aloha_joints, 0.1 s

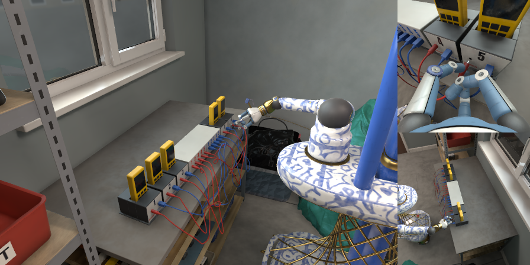R joints 100 109 85 87 129 -45 -126, 540 -302 812, 77 46 -45, 20 -84 -51, 13, tips 0 -6 141, -18 -10 95, -12 11 148. Torso joints 523. Base. Camera 64 1017 1501, 42 -78 -47, -89 -46 -4
[1.746, 1.899, 1.477, 1.512, 2.259, -0.789, -2.200, 0.09, 0.000, -0.006, 0.141, -0.018, -0.010, 0.095, -0.012, 0.011, 0.148, 0.523, 0.000, 0.000, 0.000]

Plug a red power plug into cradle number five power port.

[1.740, 1.898, 1.480, 1.506, 2.260, -0.790, -2.199, 0.06, 0.000, 0.006, 0.133, -0.018, -0.010, 0.096, 0.002, -0.010, 0.137, 0.523, 0.000, 0.000, 0.000]
